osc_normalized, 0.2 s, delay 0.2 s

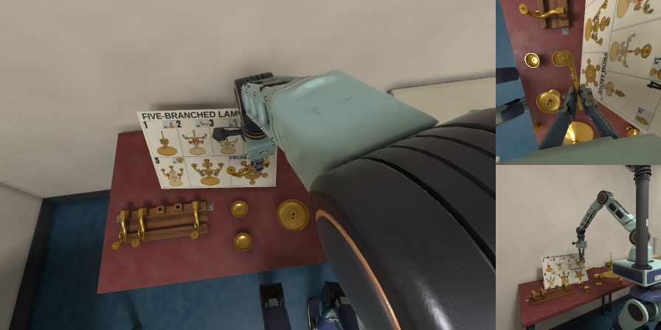R 498 177 215, -1 1 -100, 95 31 -1, 11. Base. Camera 214 183 814, 43 3 -90, -2 -100 -4

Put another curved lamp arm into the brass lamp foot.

[0.081, -0.337, 0.023, -0.007, -0.006, -0.324, 1.00, 0.000, 0.000, 0.000]
